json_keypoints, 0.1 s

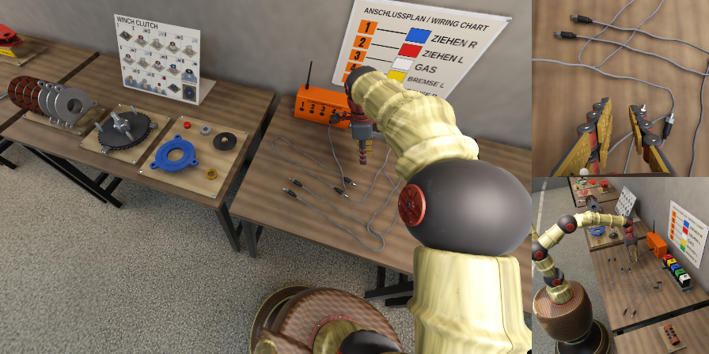R 596 84 118, 2 -35 -94, -100 -4 -1, 25. Base. Camera 40 219 740, 48 20 -85, 38 -93 0
{"arm": {"points": [592.9, 126.1, 230.3, 618.2, 84.9, 118.2, 573.5, 83.1, 117.7]}, "base": [0.0, 0.0, 0.000]}

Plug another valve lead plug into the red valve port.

{"arm": {"points": [581.9, 136.9, 226.3, 599.7, 92.9, 113.8, 555.3, 98.4, 113.5]}, "base": [0.2, 0.0, 0.000]}
